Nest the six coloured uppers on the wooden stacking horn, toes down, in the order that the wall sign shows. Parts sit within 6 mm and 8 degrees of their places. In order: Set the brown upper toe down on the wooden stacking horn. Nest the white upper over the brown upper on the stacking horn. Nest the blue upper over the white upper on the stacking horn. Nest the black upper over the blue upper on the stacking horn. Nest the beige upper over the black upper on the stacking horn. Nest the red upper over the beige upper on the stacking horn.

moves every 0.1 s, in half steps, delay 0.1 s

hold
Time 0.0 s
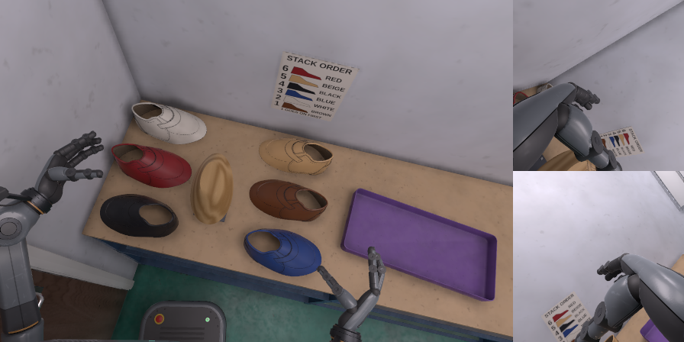C566 R564685279474512596591470529096t517487622i529606624m506607625r482607621e488696170 L419677335592494538535470411096t517513622i529394623m506393625r482393621e390719218

Re504494494
R500498500e513486484
Re517480478
Re514482482
hold
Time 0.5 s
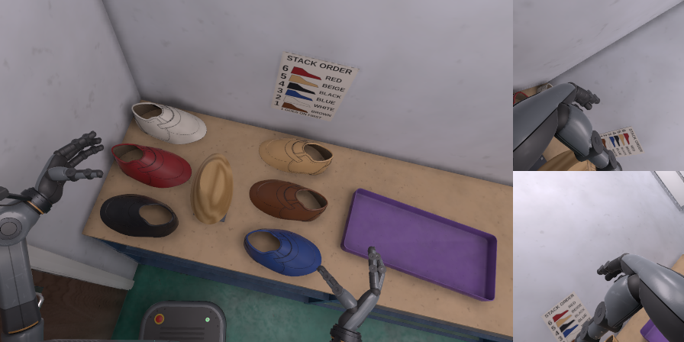C566 R564685279473513596591470529096t517487622i529606624m506607625r482607621e490693167 L419677335592494538535470411096t517513622i529394624m506393625r482393621e390719218

hold
hold
B502500493
B506500477
R502500499 B510500458
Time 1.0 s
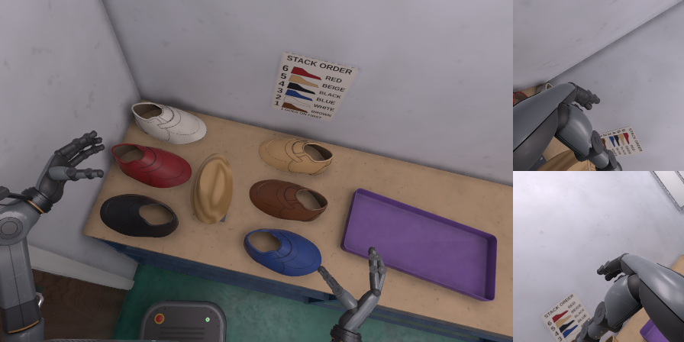C566 R564685278475513596591470528096t517487622i529606624m506607625r482607621e491692166 L420677335593494537534470411096t517513622i529394623m506393625r482393621e390719218

L504502505 B513499446
R503502503 B514499447
L504500503 B511500458
B506500478
hold
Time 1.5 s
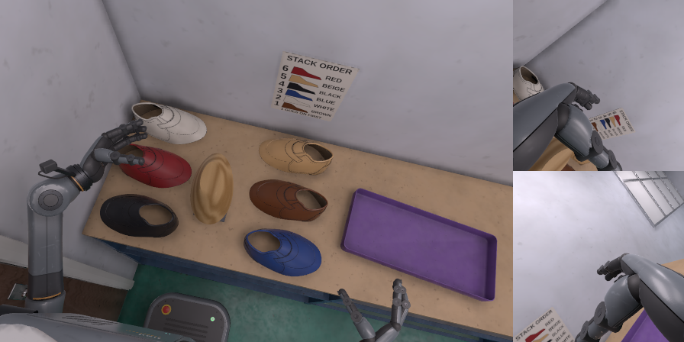C566 R576685263491513599595470512096t517487622i529606623m506607625r482607621e484692165 L444678345598495521519470406096t517513622i529394623m506393625r482393621e393719233

R494496494 L492496491
R496498498
hold
L503502505
hold
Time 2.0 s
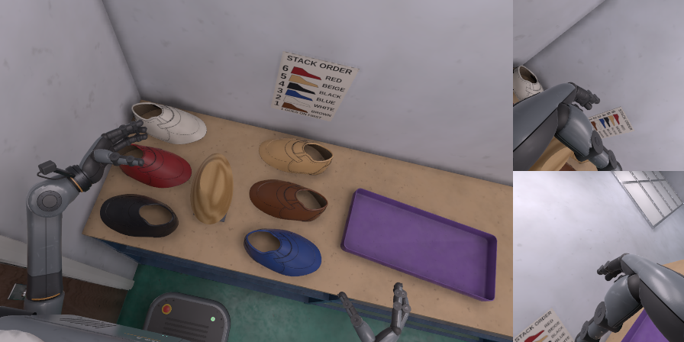C566 R575685262491513599595470512096t517487622i529606623m506607625r482607621e484692165 L443677343598494521519470406096t517513622i529394623m506393625r482393621e393719234

hold
hold
hold
R499502498 L499502498
R501508502e500508500 L501510502e500508500
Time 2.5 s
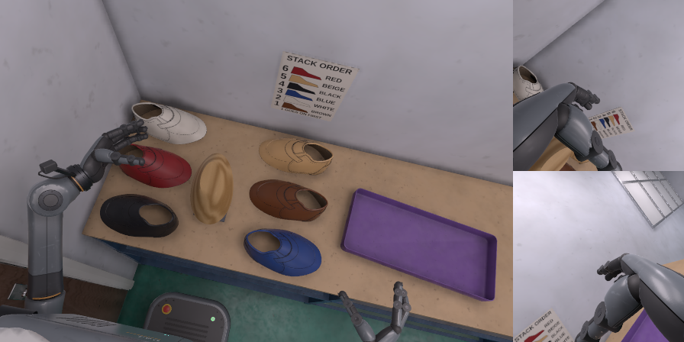C566 R575685263491513599595470512096t517487622i529606623m506607625r482607621e484692165 L443677344598494521519470406096t517513622i529394623m506393625r482393621e393719234

R501518502e500518500 L501518502e501518502
R501526502e502528499 L501526502e501528502
R500532500e500534500 L500532500e499536503
R499540498e500540500 L499540498e500540500
R499548498e497544502 L499548498e498542497
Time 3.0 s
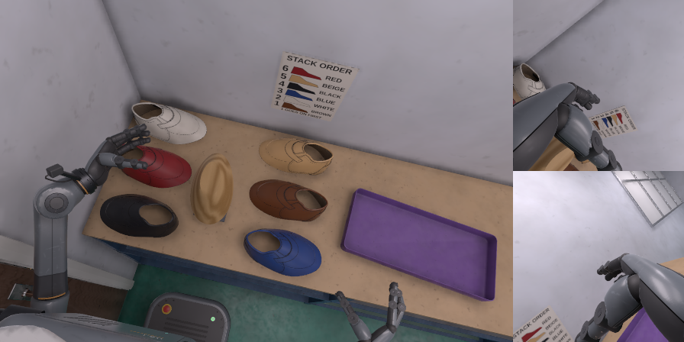C566 R575692263491513599595470512096t517487622i529606623m506607625r482607621e484698165 L443684344598494521519470406096t517513622i529394623m506393625r482393621e393724234

R500554500e498546504 L500552500e499542494
R501550502e499546503 L501550502e498542497
R500544500e500542500 L500544500e500542500
R500540500e500542500 L500540500e500542500
R500542500e500542500 L500540500e500542500
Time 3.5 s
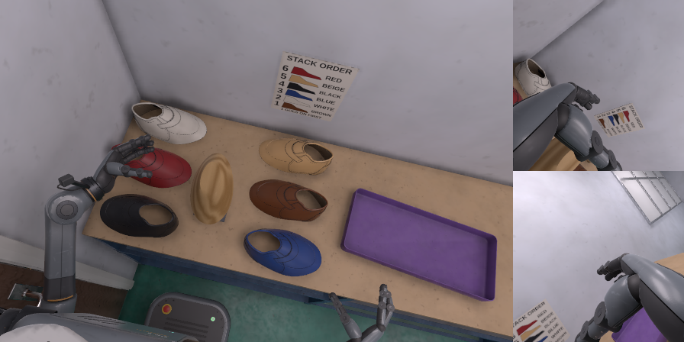C566 R575705263491513599595470512096t517487622i529606623m506607625r482607621e483709166 L443697344598495521519470406096t517513622i529394623m506393625r482393621e393736233

R500540500e502540499 L500538500e501542502
R500542500e500542500 L500542500e500542500
R500540500e500542500 L500540500e500542500
R500542500e500542500 L500542500e500542500
R500540500e501540497 L500540500e500542500
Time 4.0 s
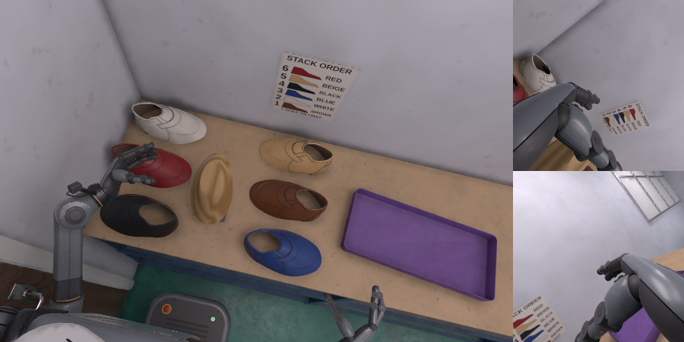C566 R575716263491513599595470512096t517487622i529606623m506607625r482607621e483721166 L443708344598494521519470406096t517513622i529394623m506393625r482393621e393747233

R500540500e501540497 L500540500e500542500
R500540500e500540500 L500542500e500540500
R500542500e498542501 L500542500e500540500
R500540500e500540500 L500540500e500540500
R500538500e499540498 L500538500e499542503
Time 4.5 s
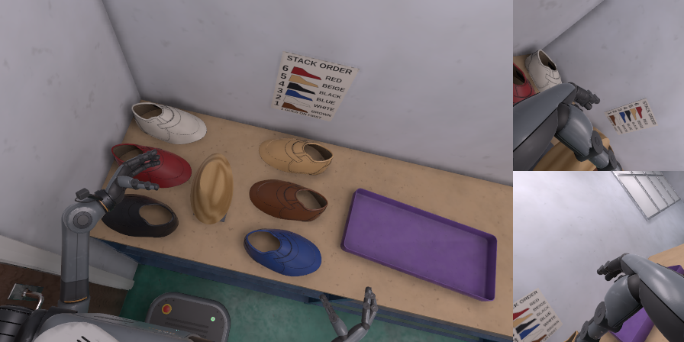C566 R575727263491513599595470512096t517487622i529606623m506607625r482607621e483732166 L443719344598494521519470406096t517513622i529394623m506393625r482393621e393758233

R500540500e500540500 L500540500e501542502
R500542500e500542500 L500542500e500542500
R500542500e500542500 L500542500e500542500
R500540500e500542500 L500540500e500542500
R500540500e500540500 L500540500e500542500
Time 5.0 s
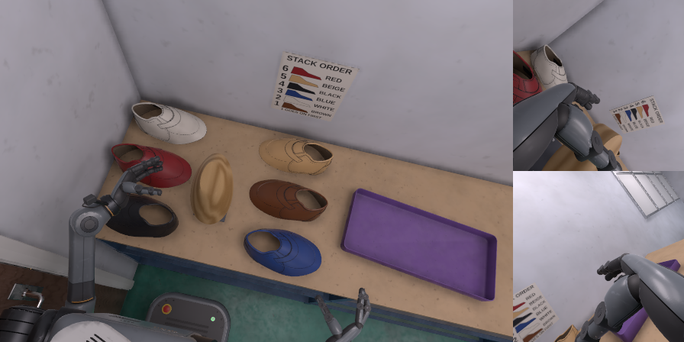C566 R575737263491513599595470512096t517487622i529606623m506607625r482607621e483743166 L443729344598494521519470406096t517513622i529394624m506393625r482393621e393769233

R500540500e500540500 L500540500e500540500
R500540500e500540500 L500540500e500540500
R500540500e500540500 L500540500e500540500
R500542500e500540500 L500540500e500542500
R500540500e499540498 L500540500e500542500
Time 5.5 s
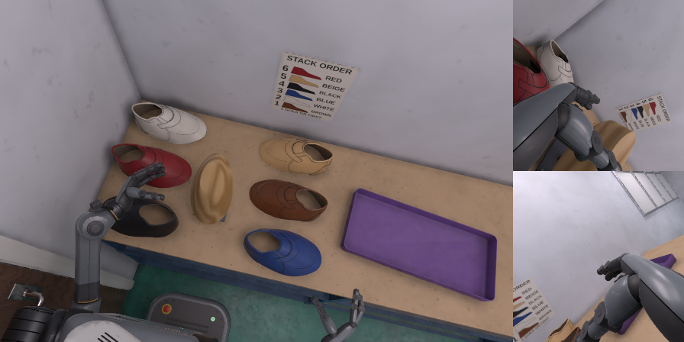C566 R575749263491513599595470512096t517487622i529606623m506607625r482607621e483754166 L443741344598494521519470406096t517513622i529394623m506393625r482393621e393780233

R500534500e501538497 L500534500e500542504
R500528500e503536493 L498528501e503542508
R500518500e502524496 L498518501e501528506
R500508500e501512497 L500510500e500512500
hold
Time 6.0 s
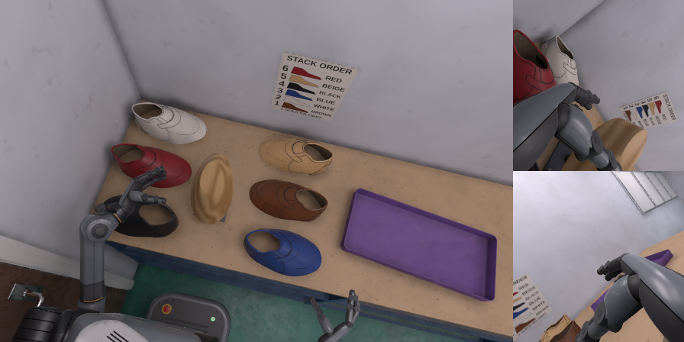C566 R575756263491513599595470512096t517487622i529606623m506607625r482607621e484763165 L443748344598494521518470406096t517513622i529394623m506393625r482393621e394790234

L499502498
hold
L500502500
Lr500501500
R500502507499498498500t500506502i499494501m500494500r501494500 L499496503500502496500t500495502i499506501m500506500r501506500
R500502519497494495500t500511502i499489501m500488500r501488500 L499490506499502491500t500489502i499511501m500512500r501512500e488502512
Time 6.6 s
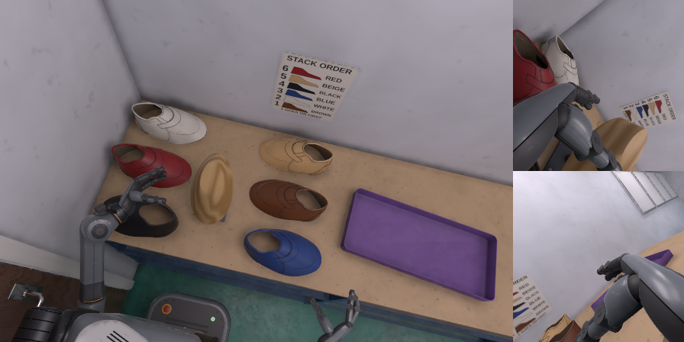C566 R575756263491513599595470512096t517487622i529606623m506607625r482607621e484763165 L443749344598494521519470406096t517513622i529394623m506393625r482393621e393790234

R503504536493488488500t500511501i499489501m500488500r501488500 L497480511499504484500i499511501m500512500r501512500e478502521
R505504553488484484500t500512500i499488500m500488500r501489500 L495468519499508475500t500489500i499512500m500512500r501512500e474500530
R506504567486480481500t500510500i499488500m500488500r501488500 L492458526497508469500t500490500i499512500m500512500r501512500e469498538
R507504576485478479500t500511500i499489500m500488500r501488500 L490452530497508464500t500490500i499511500m500512500r501512500e465498543
R506504578485476476500t500513500i499489500m500488500r501488500 L488448531496506463500t500488500i499511500m500512500r501512500e465498543
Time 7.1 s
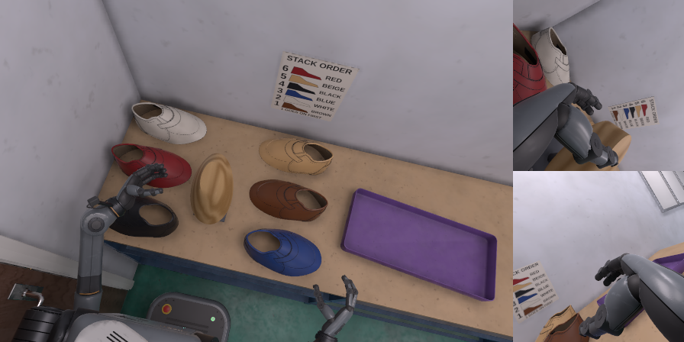C566 R576757274481522596588461526070t517503624i527589625m506590625r484590621e499765164 L442741348596477516508467406071t517498624i527412625m506410625r484411621e388790241

R504502580485476476500t500511500i499488500m500488500r501488500 L487446532495506461500t500489500i499512500m500512500r501512500e470494542
R502500583484478474500t500510500i499488500m500488500r501488500 L486446534495506461500t500490500i499512500m500512500r501512500e473492545
R500500584486478473500t500509500i499493500m500489500r501490500 L484448536495506461500t500491500i499507500m500511500r501507500e478490544
R499502585486478473500t500509500i499494500m500495500 L483448537493504462500t500491500i499506500m500505500r500505500e491492543
R497502586486480473500t500499500i500498500m500499500r500497500 L484448538491506463500t500500499i500502500m500501500r500503500e497492542
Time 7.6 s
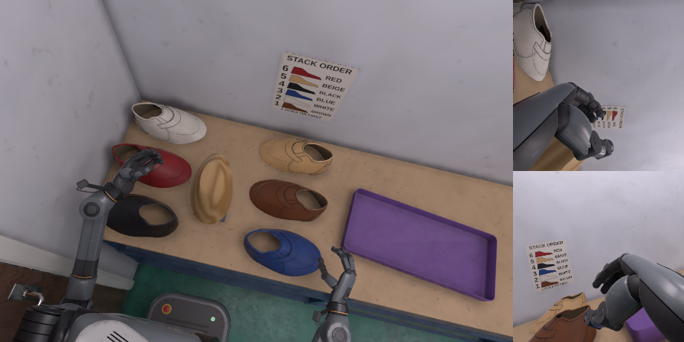C566 R576759296468540586569448550036t517519624i526572625m506572625r485572621e528765169 L438726356583446512489463408038t517483624i526428625m506428625r485428621e380789253

R496504589486480473500t500508498i499492498m500497499 L484450538491506463500t500492498i499508498m500504499e507492542
R493504591486480473500t500502500i500499500m500498500 L483452537490506464500t500498500i500501500m500502500e514494538
R490504591488480472500t500507499i500497500 L483456537489506462500t500496500e510492539
R490506591487482471500t501513497i500494499m500496499 L484456538489506462500t500497500i500501500m500501500
R489510592487484471500t500502500i500499500m500499500 L484462538489508467500t501486497i499508498m500504499
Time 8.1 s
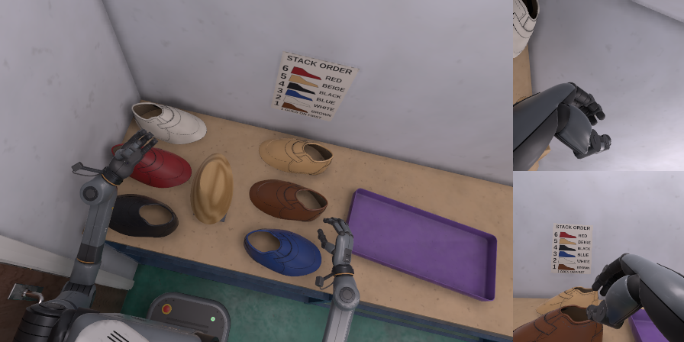C566 R574761319465559573543441568025t517526623i525567625m506568625r485569621e553758186 L433712366561422513470462413027t517476623i525433625m506432625r485431621e381786264

R487514593487484471500t500497501i500503500m500501500 L485466533488508470500t500499500i500499500m500499500
R486518588487486471500 L489474528489506474500i500497501e506490525
R486524579488488472500 L492480521491504482500e495492519
R487528562491490477500 L493488511495502489500m500499500e496494512
R487528543492494484500
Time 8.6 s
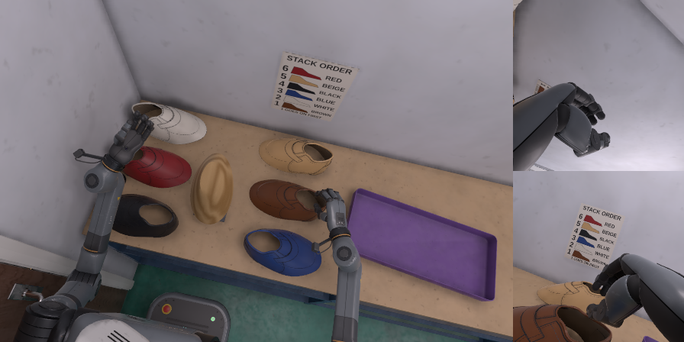C566 R572766342474576560517442580025t517527624i525568624m506568624r485569621e568748208 L429703375541411518455463419024t517473623i525433625m506432624r485431621e384784272

R490520522495496489500
hold
R497502499500500500500
hold
hold
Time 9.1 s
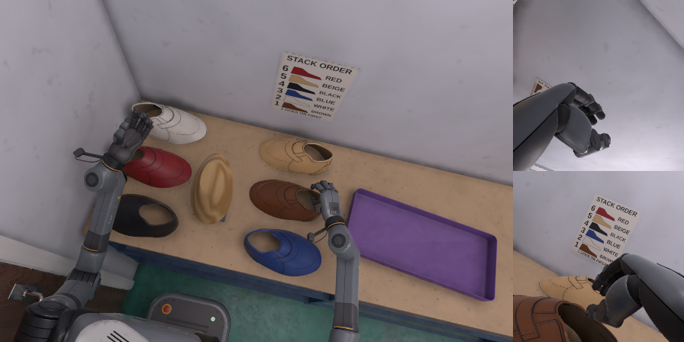C566 R570770348479580556509444583025t517526624i525568624m506568624r485569621e570747215 L428702375539410519454463419025t517474623i525432625m506432624r485431621e384784273

hold
hold
R498500501
L500500500
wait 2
R498500501 L500498500
R495512508 L501494502499502494500
R492526517t500503500i500498500m500497500r500497500 L502490503496504486500
